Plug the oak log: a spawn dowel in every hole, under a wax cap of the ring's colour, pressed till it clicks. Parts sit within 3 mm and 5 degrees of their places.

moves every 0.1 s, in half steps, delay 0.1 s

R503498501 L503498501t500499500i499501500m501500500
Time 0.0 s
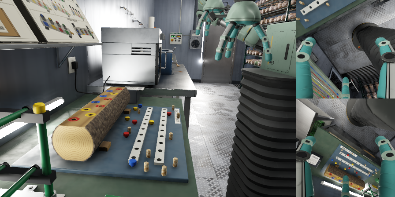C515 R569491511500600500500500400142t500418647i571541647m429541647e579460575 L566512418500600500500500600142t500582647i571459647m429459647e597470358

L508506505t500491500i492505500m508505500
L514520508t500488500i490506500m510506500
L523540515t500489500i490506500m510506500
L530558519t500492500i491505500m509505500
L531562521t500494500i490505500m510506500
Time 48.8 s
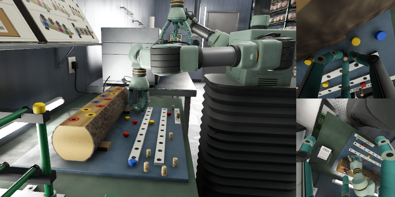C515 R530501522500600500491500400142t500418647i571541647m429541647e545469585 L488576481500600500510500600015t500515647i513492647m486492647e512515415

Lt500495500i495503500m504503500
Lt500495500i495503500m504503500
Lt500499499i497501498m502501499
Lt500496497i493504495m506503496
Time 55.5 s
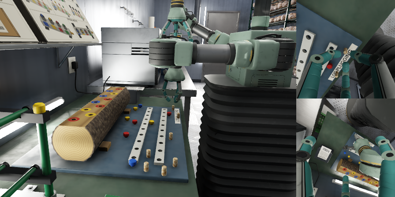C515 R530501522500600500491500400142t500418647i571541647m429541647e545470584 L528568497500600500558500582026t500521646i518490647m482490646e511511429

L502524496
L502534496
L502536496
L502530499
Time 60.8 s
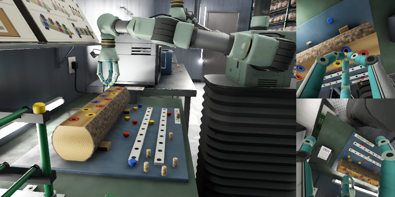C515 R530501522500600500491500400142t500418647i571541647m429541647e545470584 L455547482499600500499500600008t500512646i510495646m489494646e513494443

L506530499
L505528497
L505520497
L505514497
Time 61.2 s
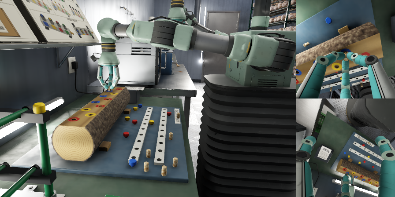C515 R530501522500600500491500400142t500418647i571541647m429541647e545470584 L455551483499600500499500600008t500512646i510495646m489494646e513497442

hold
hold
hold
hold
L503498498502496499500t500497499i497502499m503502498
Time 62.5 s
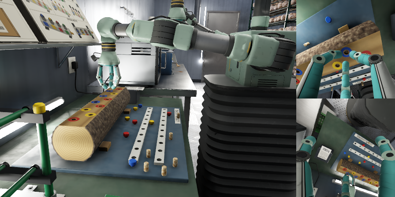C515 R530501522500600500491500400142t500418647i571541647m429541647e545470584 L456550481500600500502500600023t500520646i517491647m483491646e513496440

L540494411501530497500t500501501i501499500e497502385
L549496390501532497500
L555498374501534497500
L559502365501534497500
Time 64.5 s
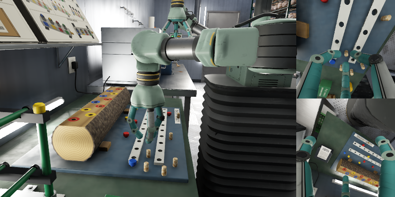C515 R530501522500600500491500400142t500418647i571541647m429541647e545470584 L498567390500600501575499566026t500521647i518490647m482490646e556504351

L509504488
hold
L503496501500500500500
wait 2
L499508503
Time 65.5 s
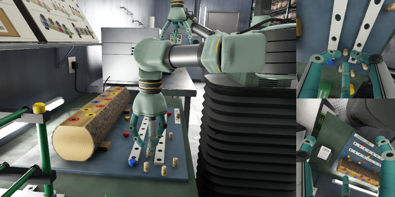C515 R530501522500600500491500400142t500418647i571541647m429541647e545470584 L499572387500600500577500564026t500521647i518490647m482490646e559506350

L504520502
L504510502
hold
hold
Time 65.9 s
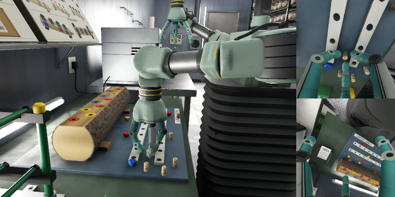C515 R530501522500600500491500400142t500418647i571541647m429541647e545470584 L499576387500600500577500564026t500521647i518490647m482490646e558507350

L501498502
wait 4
L502496503
L501494506
hold
hold
hold
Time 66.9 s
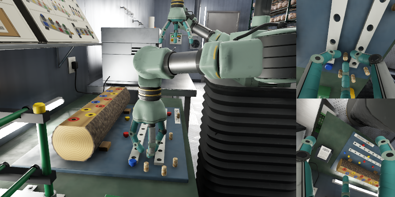C515 R530501522500600500491500400142t500418647i571541647m429541647e545470584 L499576388500600500577500564026t500521647i518490647m482490646e558507350

hold
Lt500494500i496502500m504502500
hold
Lt500494500i496502500
Lt500494500i495503500m504502500
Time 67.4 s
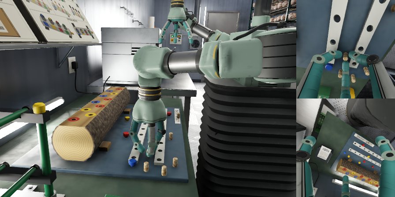C515 R530501522500600500491500400142t500418647i571541647m429541647e545470584 L499576388500600500577500564018t500516647i515491647m485491646e558507350

Lt500494500i495503500m504502500
Lt500494500m504502500
Lt500494500i495503500m504502500
Lt500498499i497502499m502501499
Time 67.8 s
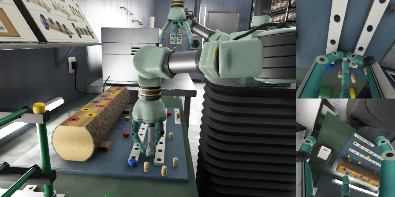C515 R530501522500600500491500400142t500418647i571541647m429541647e545470584 L499576388500600500577500564009t500511647i511493647m488493647e558507350

Lt500495496i493504495m506504496
Lt500494496i491505494m508505495
L503492501
L503482501i492504496
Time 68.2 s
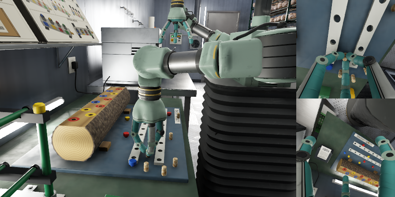C515 R530501522500600500491500400142t500418647i571541647m429541647e545470584 L499576388500600500577500564007t500510646i510494646m488493646e558507350

L499466503500498500500
L491452508500496500500
L477440516500492500500
L461428525500488500500
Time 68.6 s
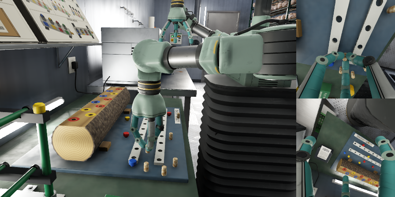C515 R530501522500600500491500400142t500418647i571541647m429541647e545470584 L498571388500600500576500565007t500510647i510494646m488493646e558506350

L445420533500484500500
L429416542500482500500
L416420550499480498500
L404428557499478498500
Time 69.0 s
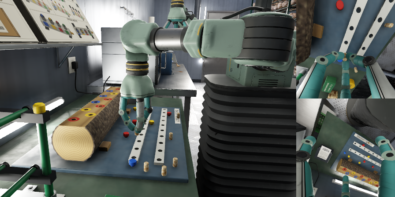C515 R530501522500600500491500400142t500418647i571541647m429541647e545470585 L489559393500600501571499571007t500510647i510494646m488493646e551501355

L397438561500478500500
L390448565498476501500
L391458567499476503500
L391470567498476501500
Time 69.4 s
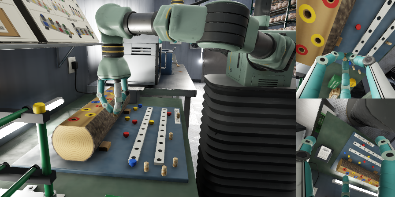C515 R530501522500600500491500400142t500418647i571541647m429541647e545470584 L469549404501600500560499580007t500510647i510494646m488493646e533494373

L400480562499476503500
L410488556499478503500
L427490546499480503500
L444494535499484503500
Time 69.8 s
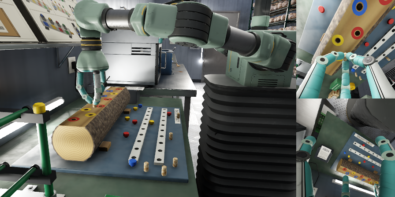C515 R530501522500600500491500400142t500418647i571541647m429541647e545470584 L454547413501600501549499587007t500510647i510494646m488493646e521492392

L461494525499488503500
hold
hold
hold
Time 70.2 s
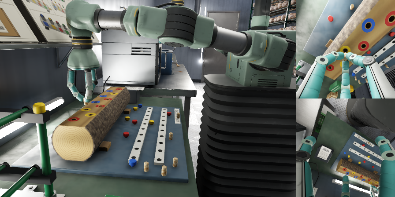C515 R530501522500600500491500400142t500418647i571541647m429541647e545470584 L448546416500600500544500590007t500510647i510494646m488493646e518493400

L504498500
hold
hold
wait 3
L504498500
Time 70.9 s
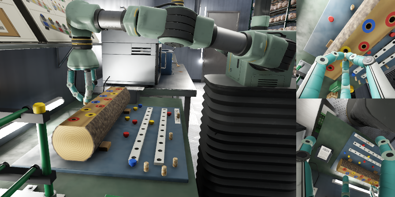C515 R530501522500600500491500400142t500418647i571541647m429541647e545470584 L448546416500600500544500590007t500510647i510494646m488493646e518493401

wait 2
L505510501
L507522503
L507532503
L504532502
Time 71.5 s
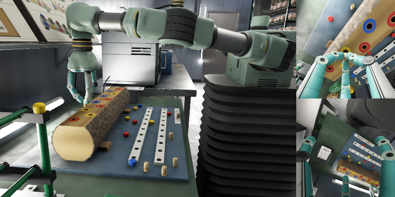C515 R530501522500600500491500400142t500418647i571541647m429541647e545470584 L448549416500600500544500590007t500510647i510494646m488493646e518494400

L504524502
L503514501
L504508500
hold
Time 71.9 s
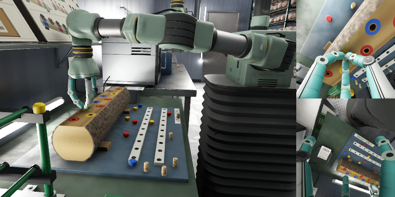C515 R530501522500600500491500400142t500418647i571541647m429541647e545470584 L448553416500600500544500590007t500510647i510494646m488493646e517497399

hold
hold
L504496500500498500500t500496498i494502497m506503497
L504496500500496500500t500499499i498501499m502501499
Lt500501500i501500500m499500500
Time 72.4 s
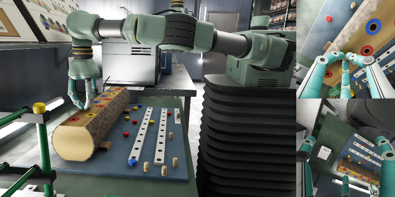C515 R530501522500600500491500400142t500418647i571541647m429541647e545470584 L448553416500600500544500590007t500510647i510494646m488493646e517497399

L505494501t500502500i502499500m498499500
L506484499500500500500t500503500i503498500m497498500
L510476497t500504500i504498500m496498500
L520476486500494500500t500509500i506496500m494496500
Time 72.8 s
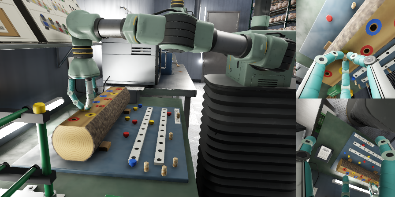C515 R530501522500600500491500400142t500418647i571541647m429541647e545470584 L448553416500600500543500590012t500512647i512493647m487492646e517496399

L533484473500488500500m496498500
L552492455500478500500
L568496439500474500500
L586500421502468499500
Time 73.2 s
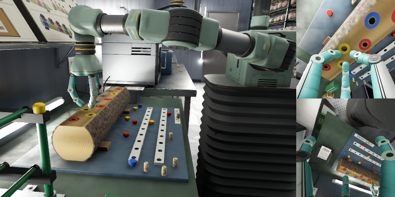C515 R530501522500600500491500400142t500418647i571541647m429541647e545470584 L452550412500600500538500592025t500520647i518490647m482490646e520495393

L598504410501466497500
L606512404501466497500e581522382
L609520405499466498500
L607530406500466500500
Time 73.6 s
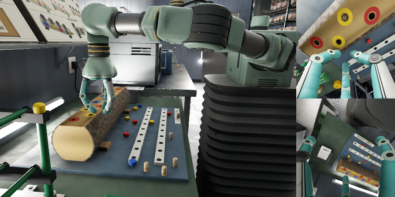C515 R530501522500600500491500400142t500418647i571541647m429541647e545470584 L466551399500600501521499598026t500521647i518489647m482490646e532495373

L605540407500466500500
L600548413500466500500
L596554420499468498500
L583554432499472498500
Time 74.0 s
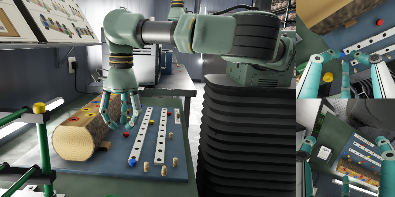C515 R530501522500600500491500400142t500418647i571541647m429541647e545470584 L483557384500600501502499600026t500521647i518489647m482490646e549501357

L570550442500476500500
L553540457500480500500
L542530468500486500500
L525518483500492500500
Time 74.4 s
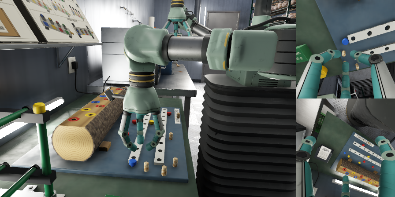C515 R530501522500600500491500400142t500418647i571541647m429541647e545470585 L495566374500600500487500599026t500521647i518489647m482490646e561506348

L514508492500496500500
hold
hold
hold
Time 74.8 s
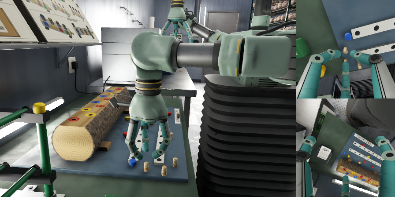C515 R530501522500600500491500400142t500418647i571541647m429541647e545470585 L498568371500600500484500599026t500521647i518489647m482490646e565508347

hold
hold
L501494502
hold
hold
L502496503
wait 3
L501510502
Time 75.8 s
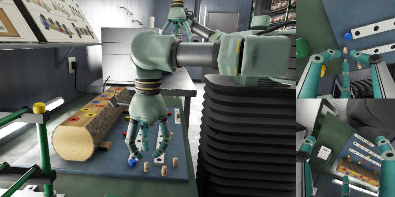C515 R530501522500600500491500400142t500418647i571541647m429541647e545470585 L498568371500600500484500599026t500521647i518489647m482490646e564508347

L501524502
L501536502
L501536502
L503528501
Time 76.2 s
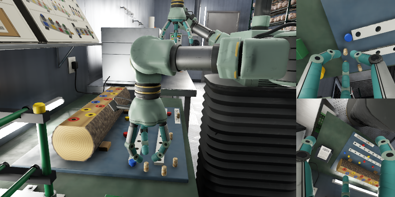C515 R530501522500600500491500400142t500418647i571541647m429541647e545470585 L498571371500600500484500599026t500521647i518489647m482490646e564509347

L503520501
L503510501
hold
hold
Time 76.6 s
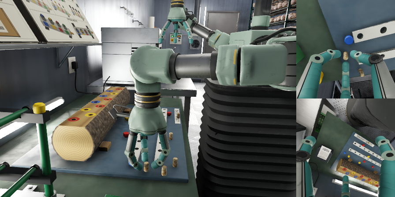C515 R530501522500600500491500400142t500418647i571541647m429541647e545470585 L498576371500600500484500599026t500521647i518489647m482490646e564510347

hold
Lt500495500i496502500m503502500
Lm504502500
Lt500495500i496503500
Lt500495500i495503500m504502500
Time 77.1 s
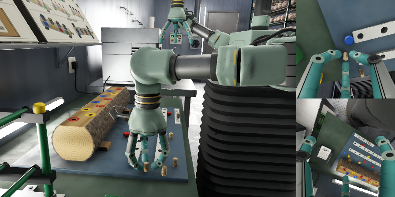C515 R530501522500600500491500400142t500418647i571541647m429541647e545470585 L498576371500600500484500599019t500517647i516491647m484491646e564510347

Lt500495500i495503500m504502500
Lt500495500i495503500m504502500
Lt500494500i495503500m504502500
Lt500499500i499500500m502501500
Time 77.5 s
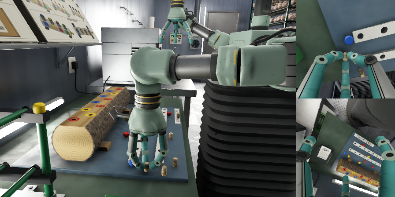C515 R530501522500600500491500400142t500418647i571541647m429541647e545470585 L498576371500600500484500599011t500512647i511494647m487493647e564510347

Lt500497498i495503497m504502498
Lt500494496i491505494m508505495
L502496503
L502484503
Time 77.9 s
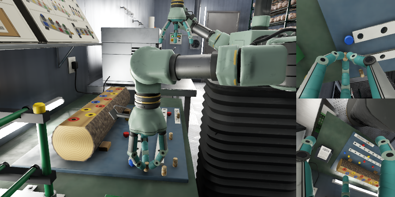C515 R530501522500600500491500400142t500418647i571541647m429541647e545470585 L498576371500600500484500599008t500511647i510494647m488494647e564510347

L500472504i493504496
L492460510500496500500m507503496
L480454517500492500500
L458448532500486500500
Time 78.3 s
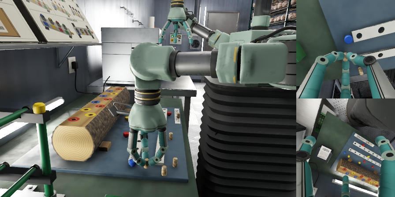C515 R530501522500600500491500400142t500418647i571541647m429541647e545470585 L498573372500600500483500599007t500510646i510494646m489494646e564509347

L441442546499482498500
L422434560499478498500
L409428570499476498500
L402426577500474500500
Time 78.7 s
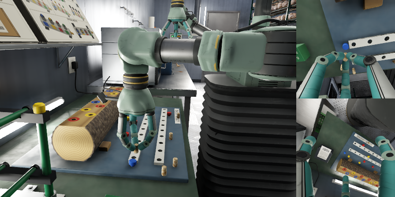C515 R530501522500600500491500400142t500418647i571541647m429541647e545470585 L489565377501600501475500597007t500510646i510494646m489494646e555506352

L399426581498472501500
L400432583499472503500
L404438580499472503500
L413452577499474503500
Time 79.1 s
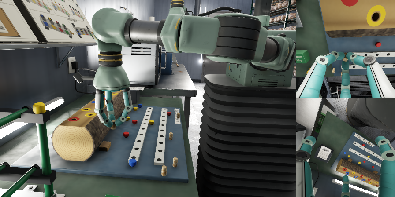C515 R530501522500600500491500400142t500418647i571541647m429541647e545470584 L470553391501600500459500591007t500510646i510494646m489494646e535498369

L424462568498476501500
L440476556498482501500
L456486543498486501500
L475494529
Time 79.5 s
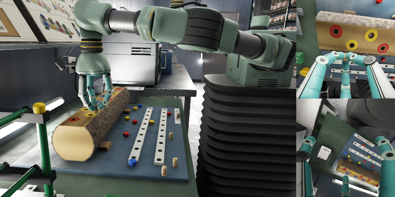C515 R530501522500600500491500400142t500418647i571541647m429541647e545470584 L459547400501600500448500585007t500510646i510494646m489494646e526496381

hold
hold
hold
hold
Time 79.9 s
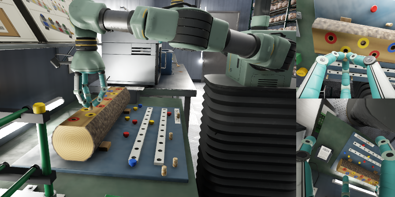C515 R530501522500600500491500400142t500418647i571541647m429541647e545470584 L455547404500600500445500584007t500510646i510494646m489494646e523495386

L503510501
L501520502
L501528502
L501526502
L503522501
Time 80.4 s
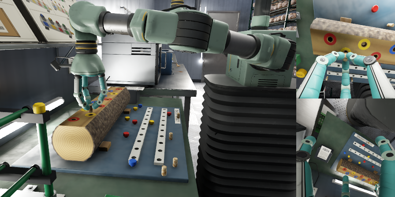C515 R530501522500600500491500400142t500418647i571541647m429541647e545470584 L455550404500600500445500584007t500510646i510494646m489494646e523498386

L504514502
hold
hold
L503498501
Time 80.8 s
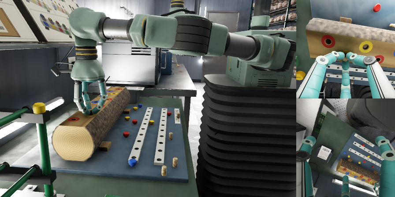C515 R530501522500600500491500400142t500418647i571541647m429541647e545470584 L455553404500600500445500584007t500510646i510494646m489494646e523499386

hold
hold
hold
L504496502500496500500t500497499i496502498m504502499
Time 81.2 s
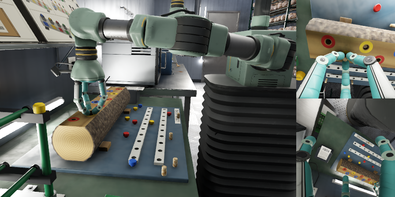C515 R530501522500600500491500400142t500418647i571541647m429541647e545470584 L455553404500600500445500584007t500510646i510494646m489494646e523499386

L504496502500494500500t500501500i499500500m501500500
Lt500502500i501499500m499499500
L503494501501500502500t500503500i503499500m498499500
L504484500t500504500i503498500m497498500
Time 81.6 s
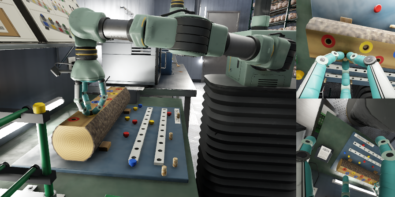C515 R530501522500600500491500400142t500418647i571541647m429541647e545470584 L455553404500600500443500582010t500512647i511493647m487493646e523499386

L510476497t500508500i507496500m493496500
L522476489500494500500m495497500
L534486480500486500500t500505500m497498500
L553494464500478500500i502499500
